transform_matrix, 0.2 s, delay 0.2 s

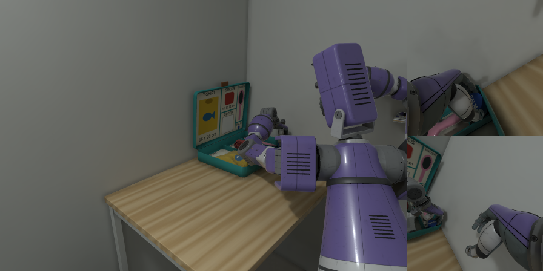R 524 -33 292, 25 -2 -97, 96 -10 25, 41, tips 15 19 124, 21 75 126, 4 75 125, -13 76 122. L 697 105 56, -1 -12 -99, -79 61 -7, 40, tips 15 -20 124, 21 -74 125, 4 -77 126, -13 -70 122. Base. Camera -707 374 581, 94 12 -33, 12 -99 -2
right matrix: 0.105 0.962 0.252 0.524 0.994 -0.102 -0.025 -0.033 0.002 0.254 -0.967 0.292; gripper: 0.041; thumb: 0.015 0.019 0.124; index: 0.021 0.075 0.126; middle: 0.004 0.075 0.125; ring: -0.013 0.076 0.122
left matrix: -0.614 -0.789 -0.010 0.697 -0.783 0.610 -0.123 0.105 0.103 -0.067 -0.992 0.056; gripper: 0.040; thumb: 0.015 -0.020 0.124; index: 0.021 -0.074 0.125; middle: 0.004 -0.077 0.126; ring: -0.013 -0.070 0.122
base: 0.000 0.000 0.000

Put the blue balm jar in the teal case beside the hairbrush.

right matrix: 0.105 0.962 0.253 0.524 0.994 -0.102 -0.025 -0.033 0.002 0.254 -0.967 0.292; gripper: 0.042; ring: -0.013 0.075 0.121
left matrix: -0.613 -0.790 -0.011 0.696 -0.783 0.610 -0.126 0.107 0.106 -0.069 -0.992 0.050; gripper: 0.025; thumb: 0.016 -0.038 0.121; index: 0.020 -0.064 0.124; middle: 0.004 -0.071 0.125; ring: -0.013 -0.069 0.122
